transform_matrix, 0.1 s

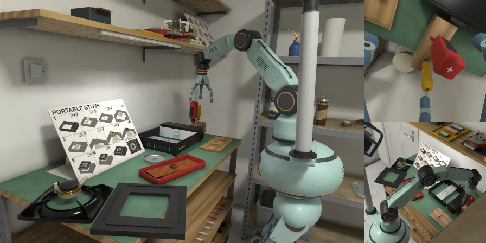R 540 -285 250, 2 -1 -100, 100 -8 2, 132, tips 0 -73 147, 64 37 147, -64 37 147. Base. Camera -71 1145 443, 45 -87 -22, -88 -47 4
matrix: 0.084 0.996 0.020 0.540 0.996 -0.084 -0.011 -0.285 -0.009 0.021 -1.000 0.250; gripper: 0.132; thumb: 0.000 -0.073 0.147; index: 0.064 0.037 0.147; middle: -0.064 0.037 0.147
base: 0.000 0.000 0.000

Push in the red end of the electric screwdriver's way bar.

matrix: -0.200 0.979 0.029 0.515 0.980 0.200 -0.010 -0.284 -0.016 0.026 -1.000 0.247; gripper: 0.134; thumb: 0.000 -0.075 0.147; index: 0.065 0.037 0.147; middle: -0.065 0.037 0.147
